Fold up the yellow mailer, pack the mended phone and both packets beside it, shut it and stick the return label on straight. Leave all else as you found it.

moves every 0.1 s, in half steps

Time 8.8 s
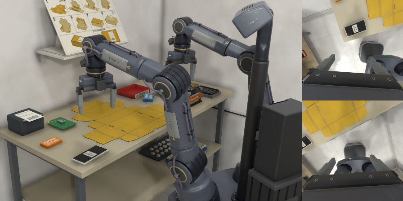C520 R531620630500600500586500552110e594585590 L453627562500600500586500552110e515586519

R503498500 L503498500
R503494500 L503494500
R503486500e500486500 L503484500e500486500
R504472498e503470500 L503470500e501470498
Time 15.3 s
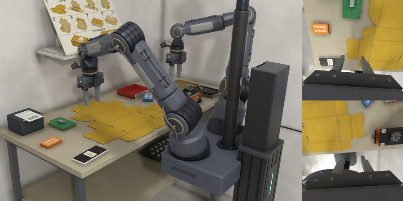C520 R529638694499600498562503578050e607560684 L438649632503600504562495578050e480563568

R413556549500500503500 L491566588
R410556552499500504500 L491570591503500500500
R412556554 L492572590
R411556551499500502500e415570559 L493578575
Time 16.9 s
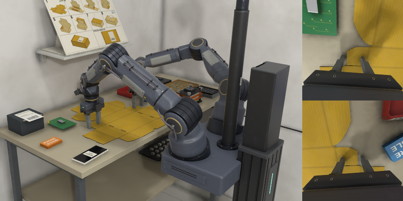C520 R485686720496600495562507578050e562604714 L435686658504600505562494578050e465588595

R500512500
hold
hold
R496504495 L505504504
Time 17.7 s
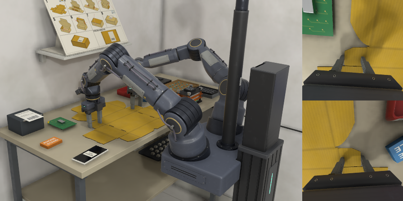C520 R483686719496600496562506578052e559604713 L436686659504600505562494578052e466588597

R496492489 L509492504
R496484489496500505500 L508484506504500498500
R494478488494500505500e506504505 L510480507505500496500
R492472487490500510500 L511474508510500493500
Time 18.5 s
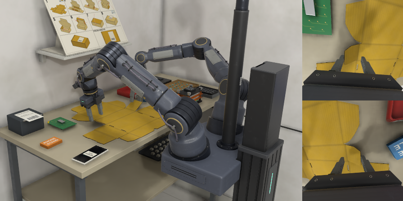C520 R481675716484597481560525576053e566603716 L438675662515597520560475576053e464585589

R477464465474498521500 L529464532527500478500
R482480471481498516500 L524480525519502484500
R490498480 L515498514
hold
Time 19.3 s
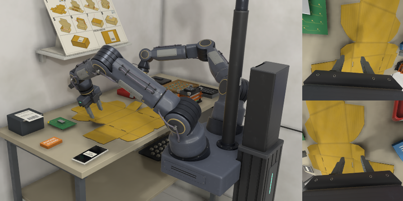C520 R481672717474591468557541571050e571606719 L437672661525591532557459572050e461587582

R525534526 L480532470
R513542510 L492540487
R498536493 L506538502
R491520486 L512522511
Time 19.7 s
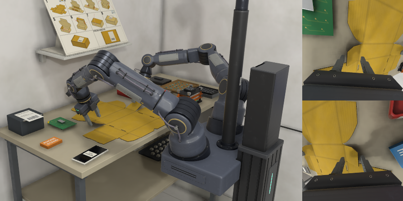C520 R483681718474590467556543571050e574611721 L436680659526591533556458571050e458591580

R489502484 L513502512
R492486484 L513484512
R490474483 L513474512e505494506
R484470478505500496500 L518472519496500505500e511490516
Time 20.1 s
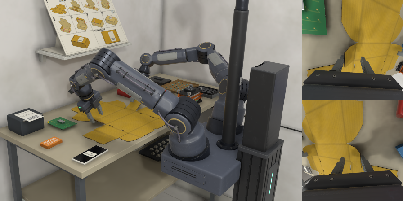C520 R480677715474591467556542571050e572610720 L439677662526591533556458571050e459590582

R482474474509500494500 L520474523491500508500
R477478468510500493500 L525478529491500508500
R474482465508500493488 L527484533492500507487
R474492465 L529492532
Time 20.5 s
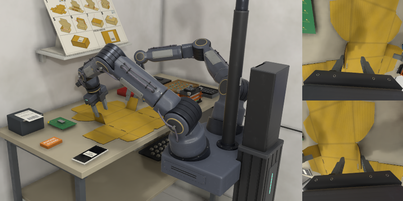C520 R475673709478594473558534574050e565604716 L444673669521594527559466574050e463586588

R481502473501500498476 L524502525499500502475
R482508474e480514497 L520508523500500500500
R484514475 L519514522
R484518475 L520518520
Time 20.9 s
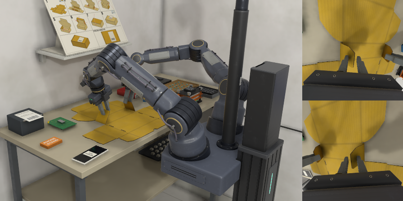C520 R471676704479594474559534574026e561606715 L448676674521594527558466574025e464587593

R485524476 L518524519
R487524480 L514524515
R492524487 L512524511
R494524491 L508522506
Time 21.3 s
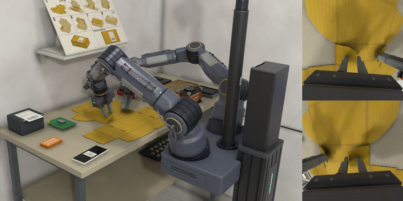C520 R468681700479594473558534574026e558608714 L450681678521594527559466574025e464590596

R499520494 L506520502
R500510497 L503512500
hold
hold
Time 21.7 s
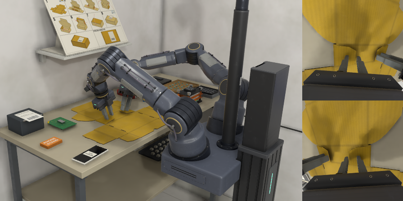C520 R468683700479594473558534574026e557609714 L451683678520594527559466574025e464591597

R508478509503500500500 L494480491499500502500
R517452518504500498500 L487458480496500502500
R523422522509498494500 L482430474492500507500
R522414521513490492540e504458485 L487420470490506510524
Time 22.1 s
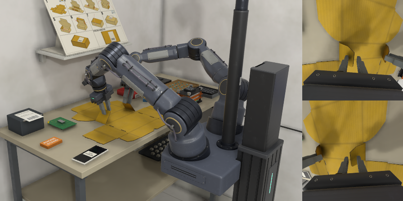C520 R471671704482596478558529576026e559603713 L448673674517596523560471575025e466586595

R510432507518454499540e488478486 L515430466488530516500
R499462492522416504540e475500486 L543452463487554520500
R490484477523396510540e468510489 L565476464487570520500
R486498475520392510540e472518491 L572494464487576520500
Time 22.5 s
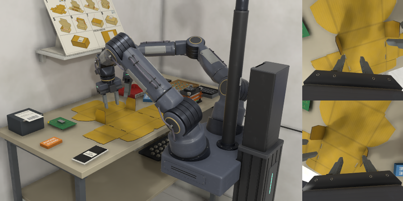C520 R470664702489598484502516599067e556601710 L457664667510599509588487546050e472577592

R482506471519390512540 L579500465490578520500
R475516466519392512500 L583504463491578518500
R461534455514410511500 L590510460495574516500
R449552449510434507500 L591518459499570512500e516480485
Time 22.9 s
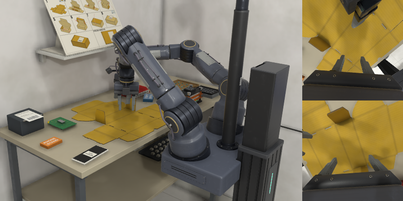C520 R463670694491599489435503576100e548605708 L476666659498600501600502491049e479570590

R452560451506454505500 L597522458500568507500e512484484
R463556462504470505500 L594524458501564506500e513486492
R478550479502484504500 L595530461501560506500e514488501
R493542492 L582536464501552506500e512496511
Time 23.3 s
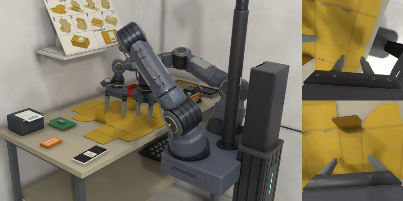C520 R456682687491599489422500562100e539613703 L495672650494600503585507447049e482566588

R501530498500498500500 L551546479500532503500
R503524500 L526554489500516500500
R500520500 L508546496
R501518498 L502532497
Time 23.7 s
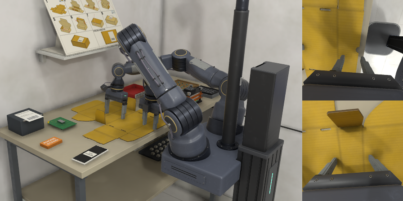C520 R457686687491599489421500562100e538616704 L500682648494600504578507438049e482569594

R501520498 L501516498
R501522498
R501524498
hold
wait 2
